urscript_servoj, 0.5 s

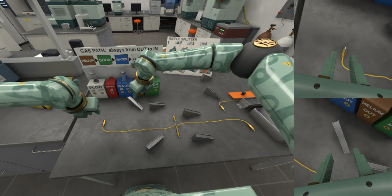R joints 106 16 -104 91 -112 75 -168, 523 6 131, 23 21 -95, 68 -73 1, 43. L joints 111 55 -112 131 93 -86 105, 438 220 116, 37 0 -93, 1 -100 0, 27. Torso joints 355. Base. Camera 141 -7 494, 70 -6 -71, -8 -100 0
servoj([1.8501, 0.2762, -1.8176, 1.5869, -1.9539, 1.3037, -2.9253]) # right
rq_move(155) # right
servoj([1.9341, 0.9551, -1.9610, 2.2781, 1.6211, -1.4928, 1.8402]) # left
rq_move(192) # left
set_torso([0.355])
set_base([0.000, 0.000, 0.0000])

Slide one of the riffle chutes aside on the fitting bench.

servoj([1.7476, 0.2588, -1.8226, 1.5166, -1.9725, 1.1654, -3.0286]) # right
rq_move(162) # right
servoj([1.8163, 0.9202, -1.9986, 2.3377, 1.3786, -1.4792, 1.9950]) # left
rq_move(201) # left
